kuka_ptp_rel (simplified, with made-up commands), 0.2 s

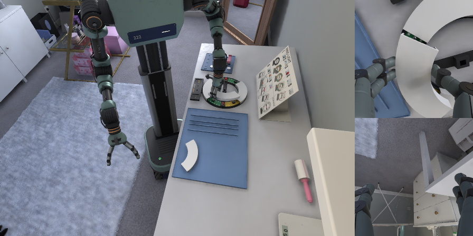R joints -13 10 101 9 -54 -88, 461 -284 143, 56 -1 -83, 0 100 -1, 126, tips 0 -75 146, 12 74 147, -12 74 147. L joints -53 32 115 22 -59 -34, 118 356 81, 2 -1 -100, -66 75 -2, 51, tips 0 34 145, 12 -34 146, -12 -34 147. Torso joints 880. Base. Camera 1087 -83 1121, -63 10 -77, 26 96 -8

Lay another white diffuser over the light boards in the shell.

R: PTP_REL {A1 -1.27, A2 -0.83, A3 2.07, A4 -1.43, A5 -0.42, A6 0.30}
L: PTP_REL {A1 -1.17, A2 1.53, A3 -0.50, A4 1.11, A5 2.31, A6 0.50}
L: GRIP(35.9)
SET_base({forward 2.2, left -1.9, turn_left -0.12})
